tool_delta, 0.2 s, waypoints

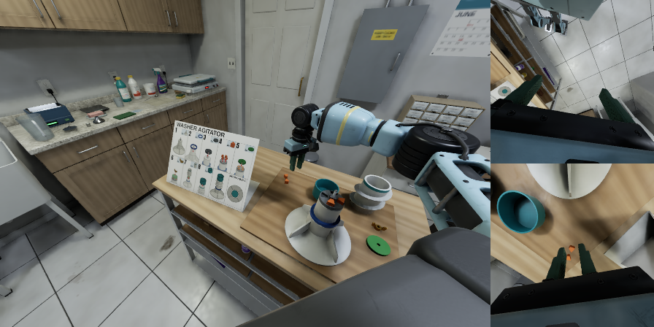R 205 411 521, 2 100 -5, -91 -1 -41, 24. L -331 139 15, 0 100 0, -96 0 -30, 110. Base. Head -17 37. Camera 563, 0 60 80, 100 0 0

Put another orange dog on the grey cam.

R474493519502495473500 L500500501500500500500 B500500500
